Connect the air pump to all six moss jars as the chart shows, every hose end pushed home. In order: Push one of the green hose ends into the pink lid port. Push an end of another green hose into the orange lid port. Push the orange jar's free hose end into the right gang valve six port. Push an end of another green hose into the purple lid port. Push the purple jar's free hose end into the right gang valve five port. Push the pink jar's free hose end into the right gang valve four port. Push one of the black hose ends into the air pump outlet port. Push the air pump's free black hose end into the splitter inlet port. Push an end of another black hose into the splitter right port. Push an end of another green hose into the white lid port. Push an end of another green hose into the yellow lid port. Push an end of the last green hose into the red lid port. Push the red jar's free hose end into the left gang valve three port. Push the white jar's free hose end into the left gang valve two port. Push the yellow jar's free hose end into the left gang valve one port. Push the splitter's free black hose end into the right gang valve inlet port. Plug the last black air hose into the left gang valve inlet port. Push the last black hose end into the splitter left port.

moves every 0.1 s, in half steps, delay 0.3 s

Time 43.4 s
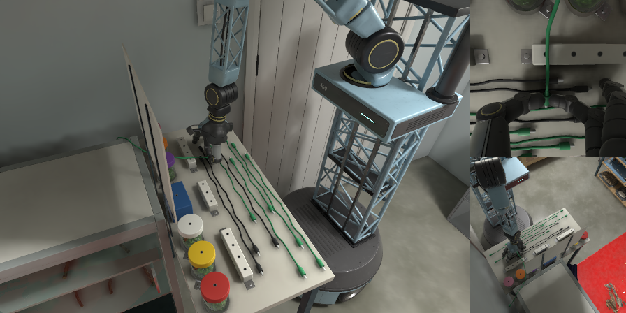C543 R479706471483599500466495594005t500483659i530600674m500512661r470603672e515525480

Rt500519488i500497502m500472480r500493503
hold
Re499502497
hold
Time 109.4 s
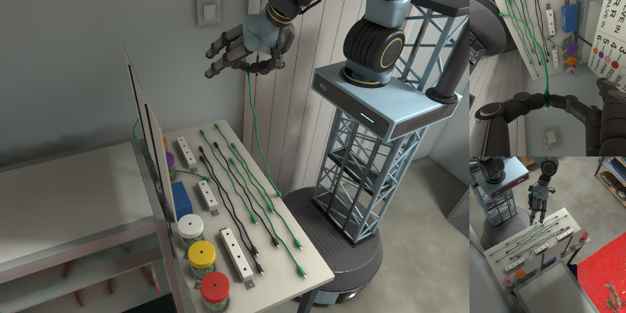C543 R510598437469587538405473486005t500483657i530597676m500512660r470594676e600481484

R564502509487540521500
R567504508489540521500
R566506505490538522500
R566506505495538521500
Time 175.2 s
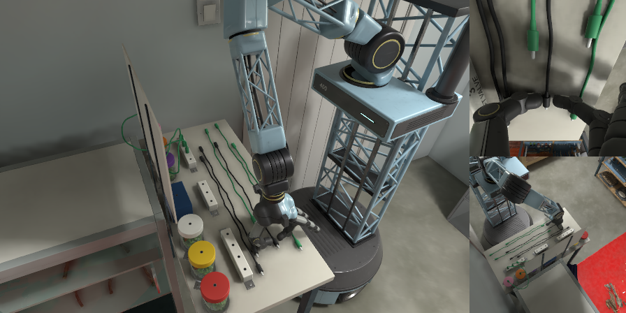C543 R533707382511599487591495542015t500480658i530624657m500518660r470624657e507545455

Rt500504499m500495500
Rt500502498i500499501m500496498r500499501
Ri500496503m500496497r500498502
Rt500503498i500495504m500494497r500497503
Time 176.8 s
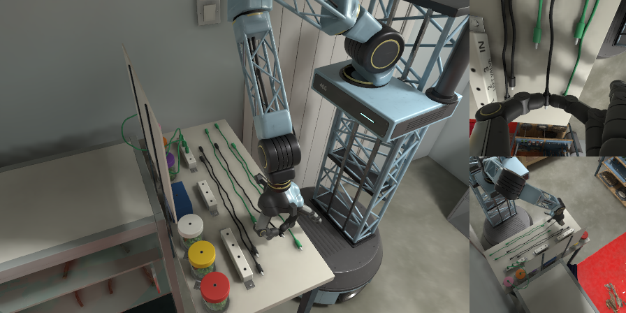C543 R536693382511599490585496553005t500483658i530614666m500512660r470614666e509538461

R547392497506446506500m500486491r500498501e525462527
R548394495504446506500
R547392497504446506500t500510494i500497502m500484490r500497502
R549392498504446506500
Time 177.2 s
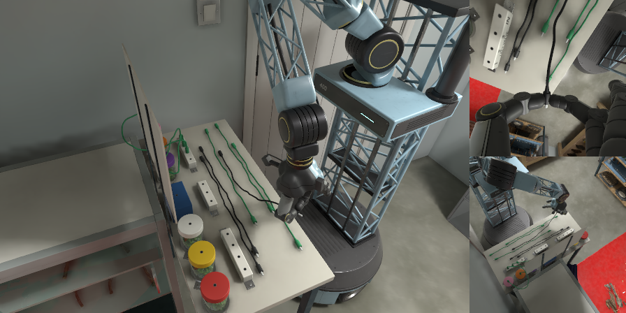C543 R544670381509600497562497578005t500483658i530612667m500512660r470611668e515527469

R549394498504446508500t500511494i500497502m500483489r500497502
R547394497502446507500
R547392497500446506500t500512493i500497502m500482488r500497501
R547392497500446506500
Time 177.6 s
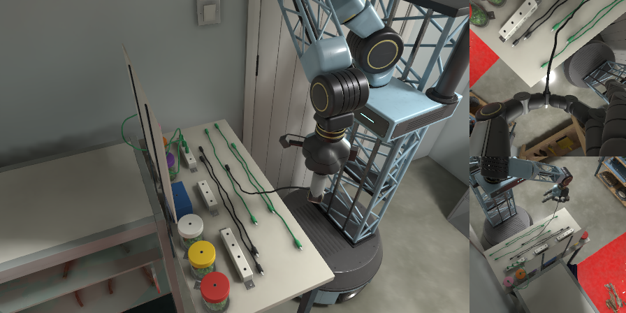C543 R554648381503600501528498596005t500483658i530608669m500512660r470608670e521519474

R549392499500448506500i500498501m500480487r500498501e516482522
R549392498499448508500e510488520
R547394499501448511500t500513492i500498501m500479486r500498502e516484514
R544394500503450516500t500514492i500497501m500478486r500497502e528476505
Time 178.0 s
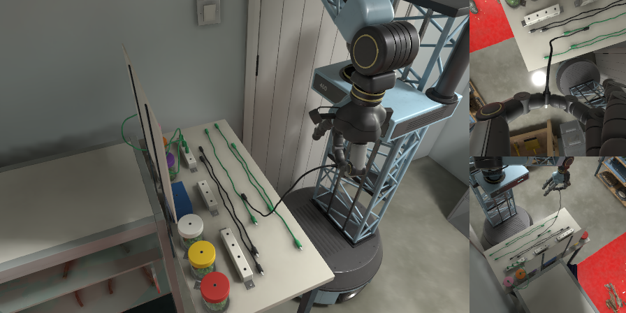C543 R564625381497600500490499599005t500483658i530605671m500512660r470604671e528512479

R531418502508468526500
R508462503513492536500t500515491i500497501m500477485r500497501
R491500503516512539500i500498501m500477484r500497501
R482516503516518535500t500516490i500497501m500476483
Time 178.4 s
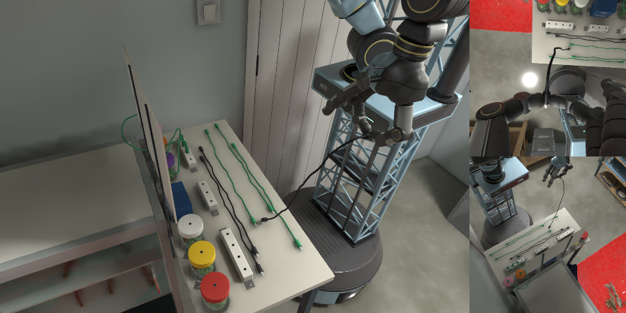C543 R573603381487599498456496590005t500483659i530602673m500511660r470602673e532508483

R480518504515520530500i500497502m500475482r500498501e550486432
R477520505516520528500e510514421
R478524501516520527500t500517489i500498501m500474481r500497502e483534412
R477528501518518527500e468548405
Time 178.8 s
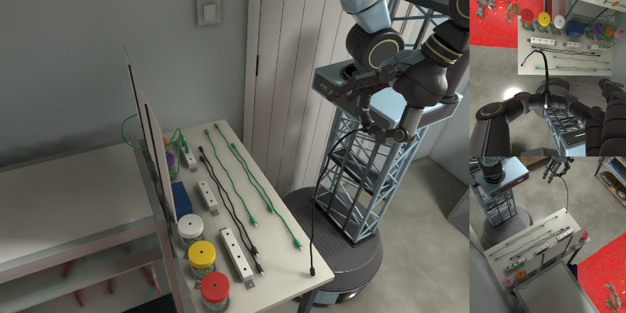C543 R571603382463592511466476591005t500483659i530599674m500511660r470599674e548498474

R473532506522518528500i500498501r500497501e475554399
R466538508525518532500e499542403
R456542511525516534500e535518415
R444544517520512534500e554502432
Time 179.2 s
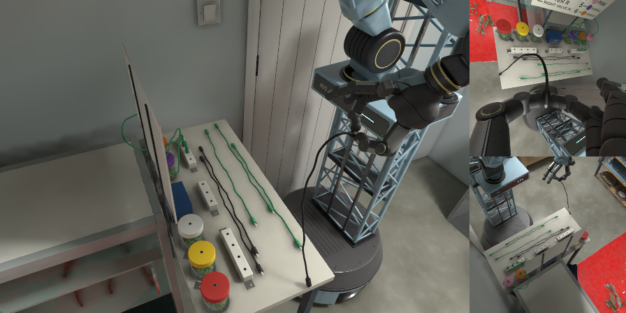C543 R565608383450582528485460590005t500483659i530596675m500511660r470596676e547503457

R425546528515506537500e541504448
R409552533509500537500e510520459
R399556536506494538500e485530463
R399556538504492539500e476538465
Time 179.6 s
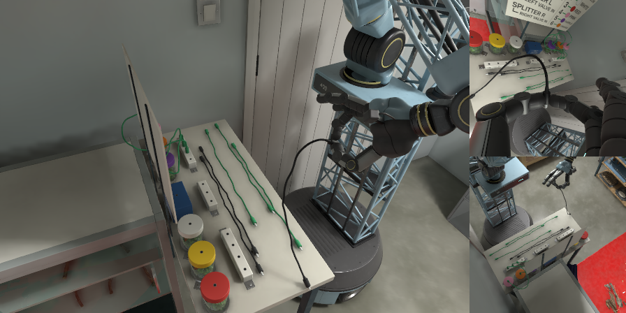C543 R555617387437562546505444583005t500483659i530596676m500511660r470595676e551509440

R400556540502490539500e470544465
R401558538501490536500e465550465
R399560536497490533500e460554468
R400562534494490532500e456558475
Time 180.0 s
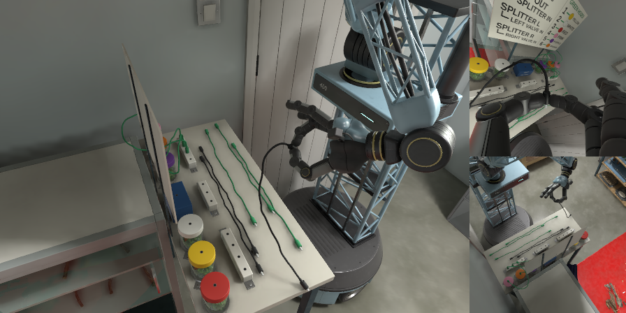C543 R534628394422541547519444580005t500483659i530596676m500511660r470595676e550514431

R401566532487488527500e450556485
R401568532482486521500
R401570530477484518500
R404572529474484515500
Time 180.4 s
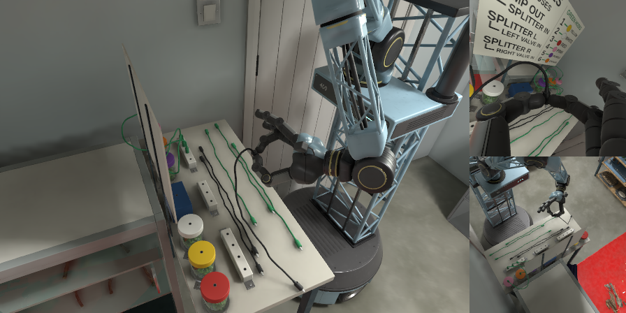C543 R513640401412522541527451583005t500483659i530596676m500511660r470595676e542525425

R404572529473484512500
R404572529473484512500
R404574529473484512500e451556509
R405574525473484510500
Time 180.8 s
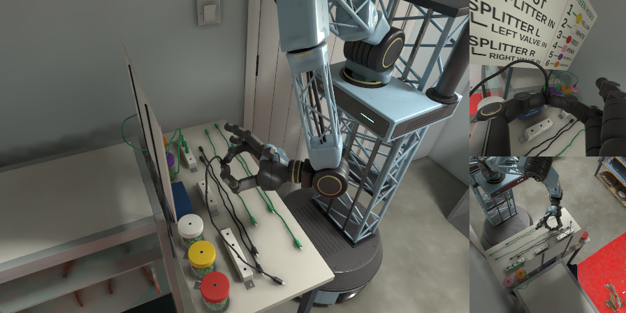C543 R493654406406515530524469592005t500483659i530596676m500511660r470595676e531536424

R412574523477486507500
R421574522479490506500
R433568518484492503500
R448560510489494501500
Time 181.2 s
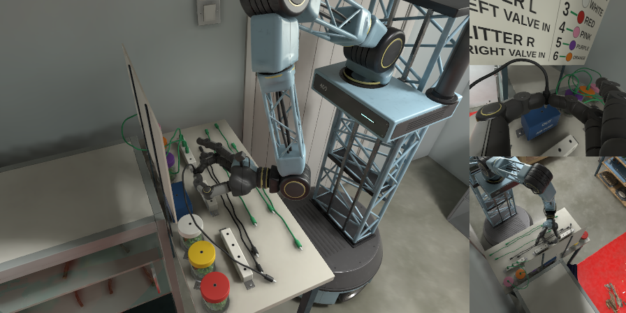C543 R473668411402511518516489598005t500483659i530596676m500511660r470595676e521548426

R461550508494496500500
R472538508496496501500
R485520506
R497506503
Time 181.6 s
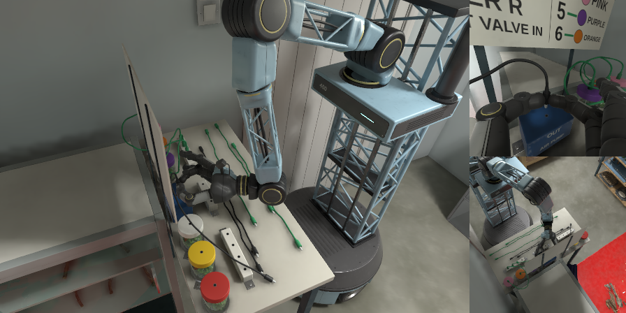C543 R460681413401510512512499599005t500483659i530596676m500511660r470595676e512561428

hold
hold
hold
hold
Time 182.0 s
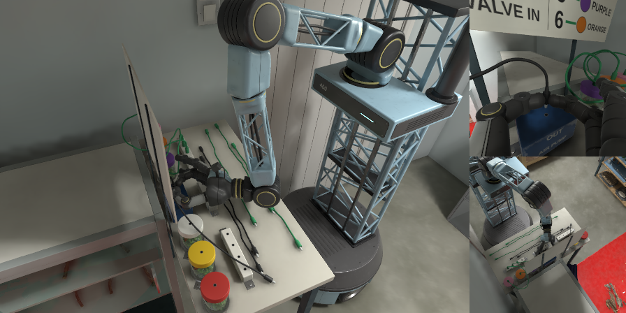C543 R457685414401509511511500599005t500483659i530596676m500511660r470595676e510566429

hold
hold
hold
hold
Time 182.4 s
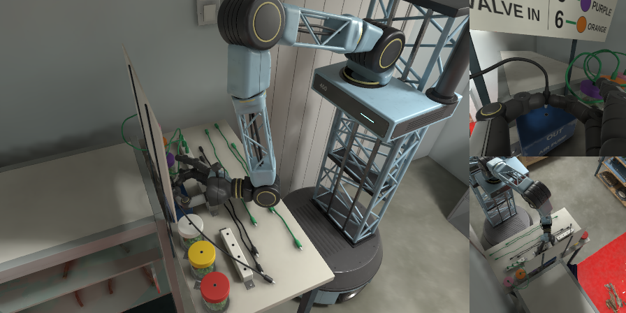C543 R457685414401509511511500599005t500483659i530596676m500511660r470595676e509566429

hold
hold
hold
hold
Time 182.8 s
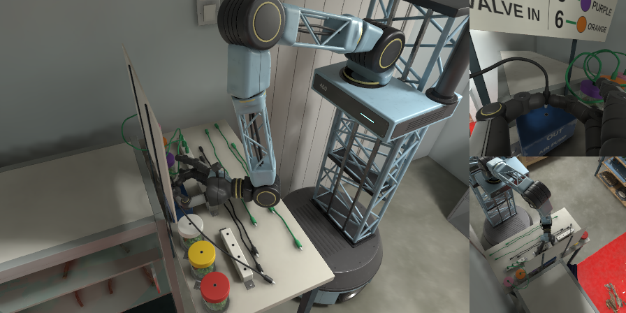C543 R457685414401509511511500599005t500483659i530596676m500511660r470595676e509566429

hold
hold
hold
R502512501501500509500
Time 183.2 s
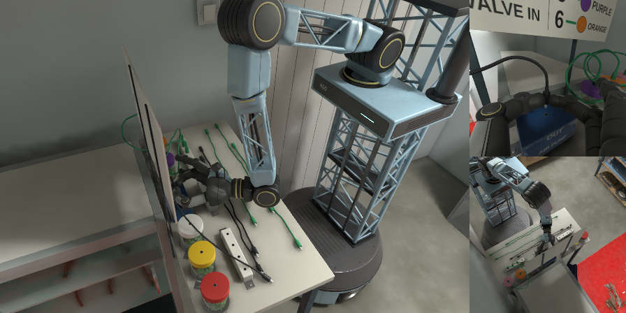C543 R457685414401509511511500599005t500483659i530596676m500511660r470595676e509566429

R504524501503500516500
R504524501504500512500
R501512503
R501504503
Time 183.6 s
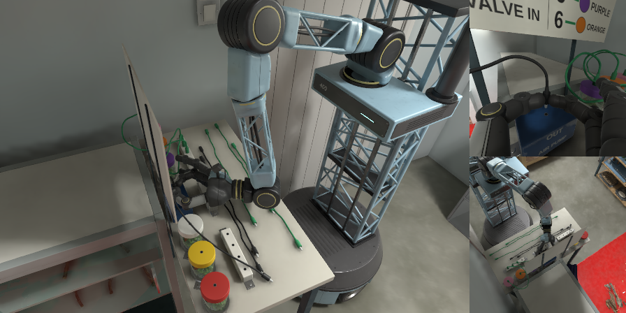C543 R458686414401506511511500599005t500483659i530596676m500511660r470595676e509568428

R500506500
R501506498
R500508500
R500508500
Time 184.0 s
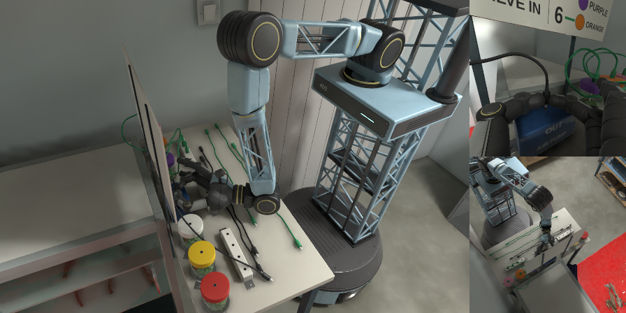C543 R458689415401502511511499599005t500483659i530596676m500511660r470595676e509574425

R500508500
R500506500
R500506500
hold
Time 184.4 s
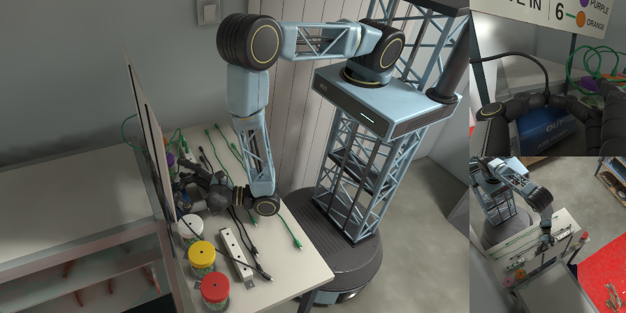C543 R458690415401502511511499599005t500483659i530596676m500512660r470595676e509576425

hold
R502506501e506504489
R503510499e510504482
R503514499e515508475
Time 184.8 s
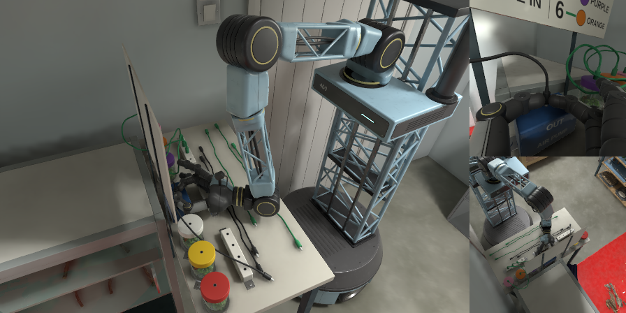C543 R458691415401502511511499599005t500483659i530596676m500512660r470595676e509576425

R503516499e518510472
R504518499
R504522499
hold
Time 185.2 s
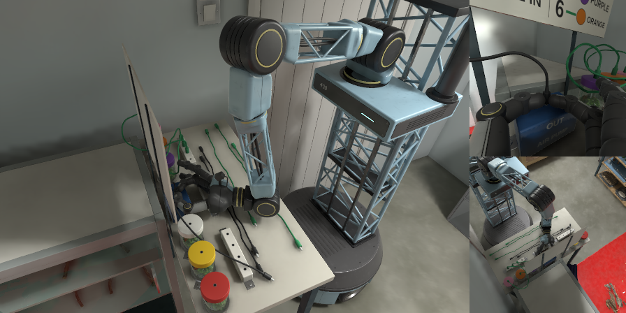C543 R458691415401502511511499599005t500483659i530596676m500512660r470595676e510577422

R504520499
R504520499
R504520499
hold
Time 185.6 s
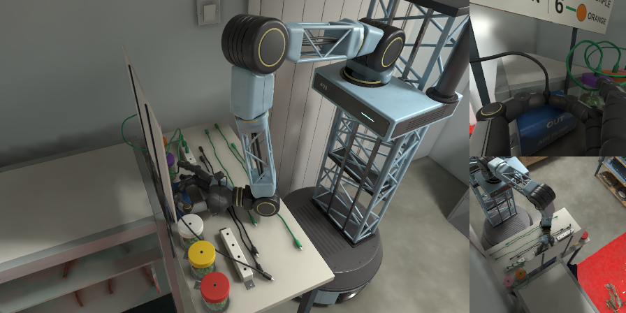C543 R458692415401504511511500599005t500483659i530596676m500512661r470595676e512575421

hold
R504514499t500509495m500486492
R504508499t500499500m500499500
R504502499m500501500
R504498499t500499500
R503498499t500498500m500502500
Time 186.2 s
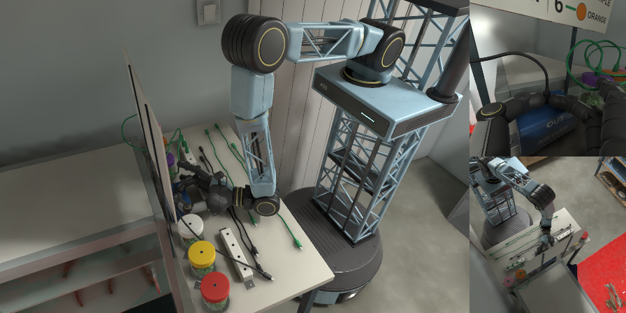C543 R458692415401504511511500599005t500483659i530596676m500512661r470595676e511575421

Ri500502499m500502500r500502499
Rt500494500i500504498m500505500r500504498
Rt500492499i500515491m500507499r500516492
Ri500519489r500520489
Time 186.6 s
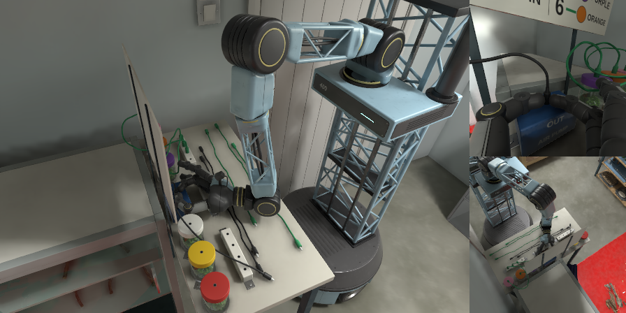C543 R458692414401503511511499599007t500483659i530596676m500513661r470595676e512575421

Rt500495499i500519487m500503500r500516490
R500500500i500514490r500514490
R500496500499500497500i500509493r500510492
R497494501497500495500t500499500i500506495r500507494
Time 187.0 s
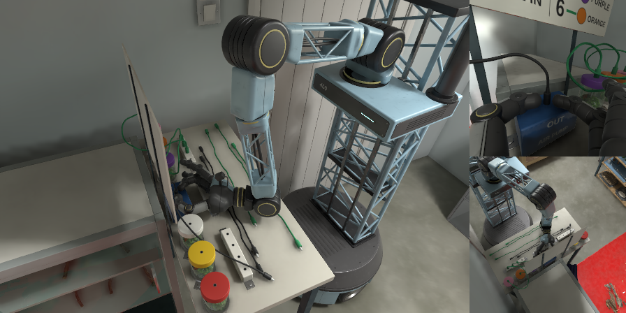C543 R458692414401503511511499599019t500476658i530608669m500519660r470609669e512576420

R496492501498500493500t500501500
R496492501498500493500t500504501r500504496
Rr500503497
hold
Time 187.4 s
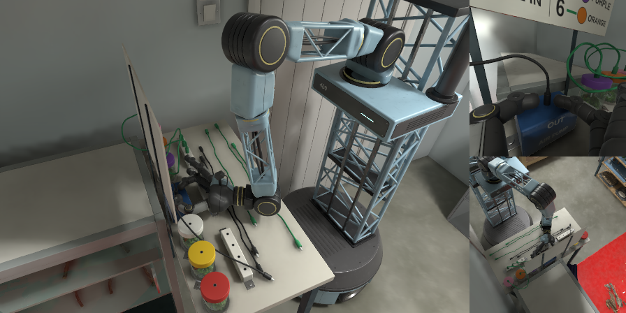C543 R458691414401505511511500599022t500474657i530623658m500520660r470622660e512574421

hold
Rt500501500r500503497
Rt500502500m500497500r500506495
Rt500504500m500495500
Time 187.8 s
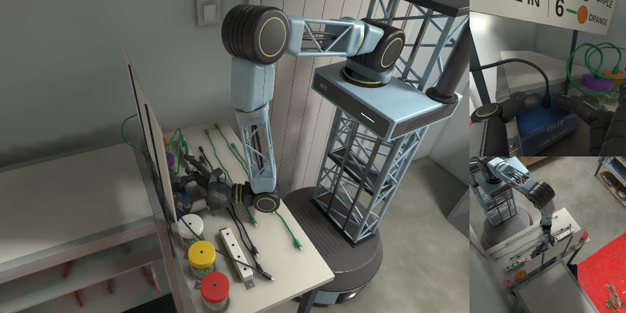C543 R458690414401508511511500599019t500478658i530624657m500520660r470619662e512571423

Rt500505500m500495500
Rm500495500
Rt500504500m500495500
Rt500504500m500495500
Rt500501499m500499499
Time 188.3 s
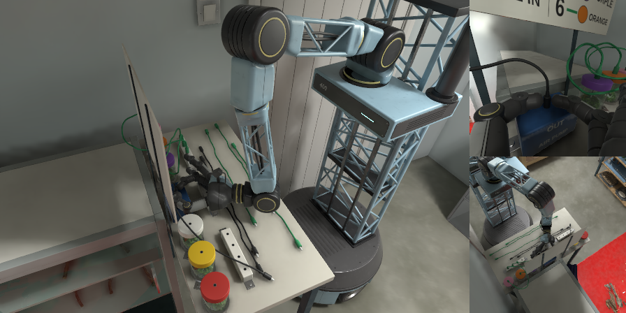C543 R458690414401508511511500599012t500481658i530624657m500516660r470623658e512571423

Rt500502498i500499501m500495497r500499500
Ri500496503r500498501
Rt500503498i500495504m500493497r500498502
Rt500504498i500495504
Ri500496503m500492496r500501499
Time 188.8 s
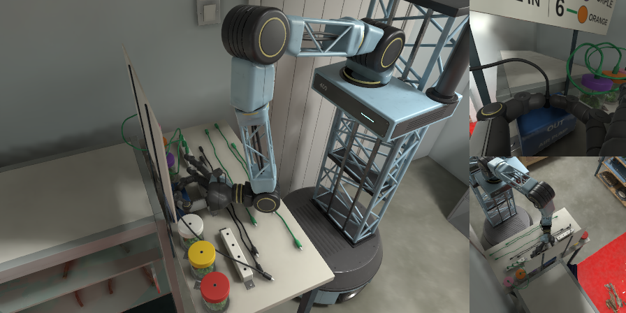C543 R458690414401508511511500599006t500484658i530624657m500513660r470623658e512571423

Rt500505497i500496503
Ri500496503m500491495r500499501
Rt500506497i500497503m500490495r500497502
Ri500497503m500489494
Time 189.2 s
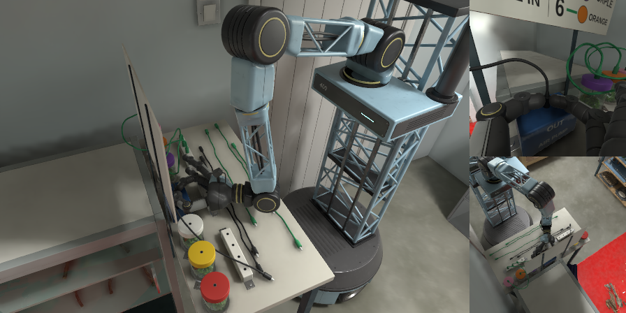C543 R458690414401508511511500599006t500483658i530619662m500512660r470620661e512571423

Rt500507496i500496503m500488494
Rm500488493r500496503
Rt500508496i500497502m500487493r500494504
hold
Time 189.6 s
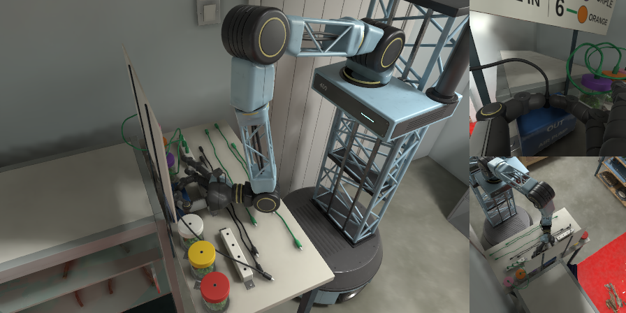C543 R458690414401508511511500599005t500483658i530615665m500512660r470617664e512571423

Rt500509495i500498502m500485492r500496503
hold
Rt500509494i500497501m500484490r500497502
Rt500510494i500500499m500483490r500498501
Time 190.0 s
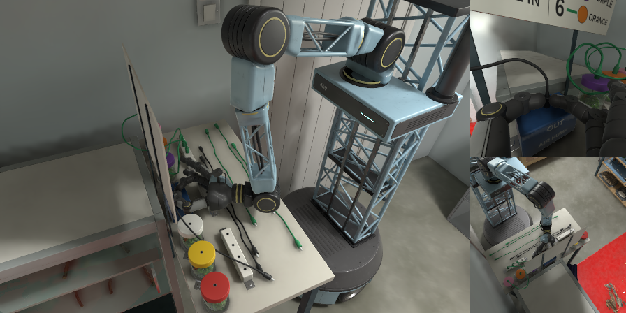C543 R458690414401508511511500599005t500484658i530611667m500512661r470611667e512571423

R498500499i500499500m500483489r500498501
Ri500497502m500482489r500498501
Rt500511493m500481488r500497502
hold
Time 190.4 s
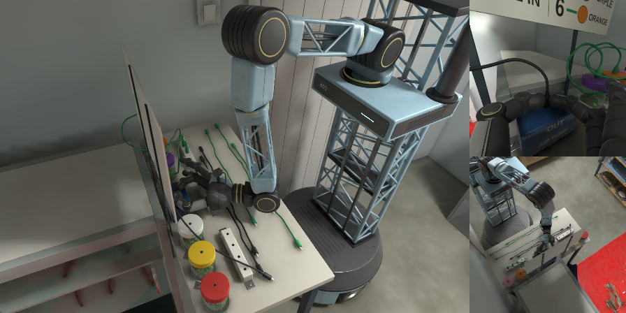C543 R458690414401508511511500599005t500484658i530608669m500512661r470608670e512571423

Rt500512492i500497502m500480487r500497502
hold
Rt500513492i500497501m500478486r500498501
hold
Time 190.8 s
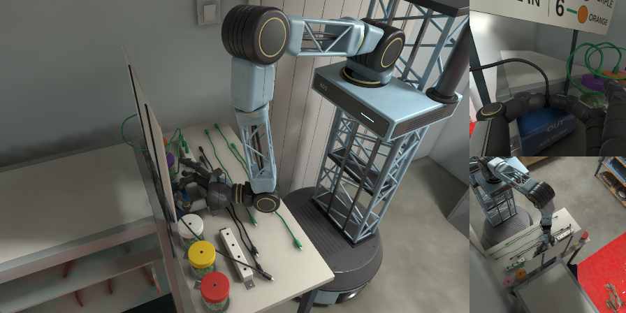C543 R458690414401508511511500599005t500484658i530606671m500512661r470606671e512571423

Rt500514491i500498501m500477485r500498501
Ri500498501m500476484r500497501
hold
Rt500515490i500497502m500475483r500497501
hold
Rt500516490i500497502m500474482r500498501
Ri500497501m500473481r500497501
R500502500
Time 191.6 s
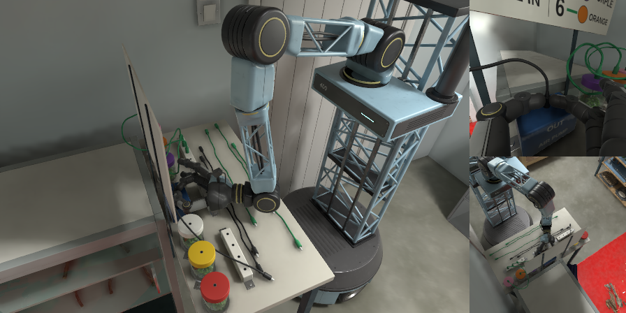C543 R458690414401508511511500599005t500484658i530600674m500512661r470600674e512571423

R501506498t500516489i500498501r500497501
R503510499
R503514499
R503516499
R503518499
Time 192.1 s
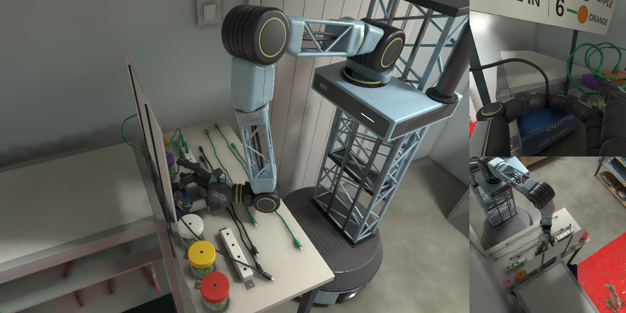C543 R458690414401508511511500599005t500484658i530596675m500513661r470596675e512571423

R503518499
R505514497
R505512497
hold
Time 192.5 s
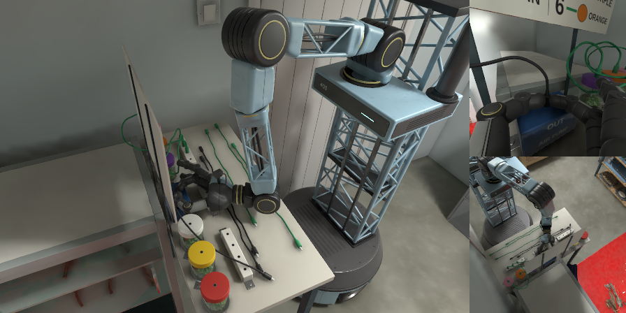C543 R458691414401507511511500599005t500484658i530596676m500512661r470595675e512572422

hold
R505504497t500515490i500499500m500475483r500499501
R505498497t500507496m500488494
R507496498t500499500i500501500m500499500r500500499
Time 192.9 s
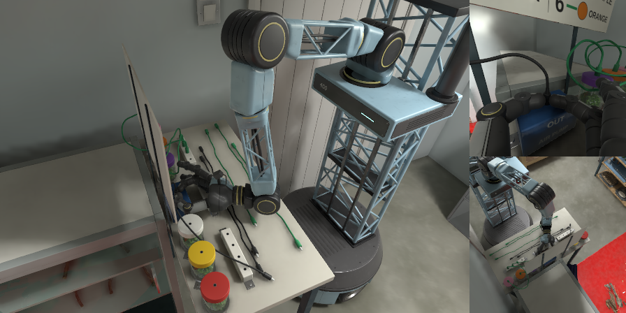C543 R458692414401507511511500599005t500484659i530596676m500512661r470595675e512573422

R511492497i500501500m500501500r500500499
R524478497499500496500
R537462496498500487500t500498500m500502499r500501500
R555448487498500476500t500496500i500512494m500504500r500510496
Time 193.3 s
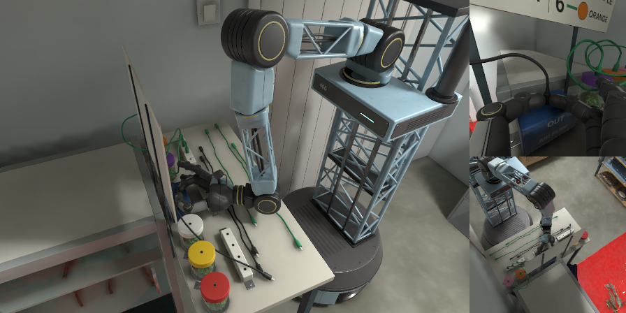C543 R459692414401508511511500599005t500484659i530596676m500513662r470594676e512572422

R566444474496502467500t500493500i500517490m500507500r500519490
R570450456496502456500t500493499i500520487m500508499r500523487
R566458442496502450500i500517488m500506499r500518488
R565466431495504446500i500512491r500511492
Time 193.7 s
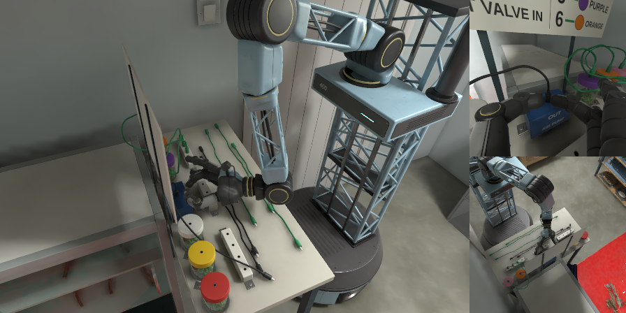C543 R468684412402520510511500599011t500481658i530602673m500515661r470600673e515561424

R568476424494504441500t500499500i500507494r500506495
R573492415492506441500i500503497
R577504410492508442500i500502498
R578520406493510445500i500504496e492498518
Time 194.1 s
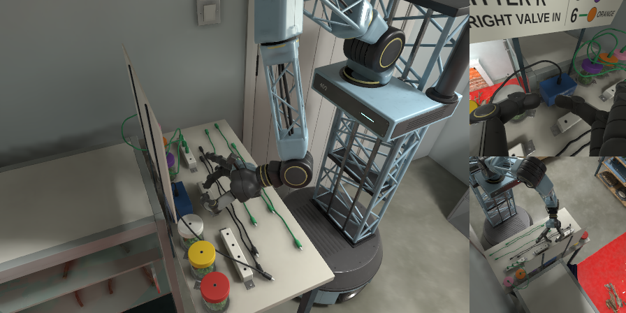C543 R483676400415551511513499599023t500476657i530622659m500522660r470622659e523537434

R580530406494512448500r500501499e475524506
R578540412494514449500e463544496
R575544413492516453500i500505496e460556489
R572550418491514457500e458568486
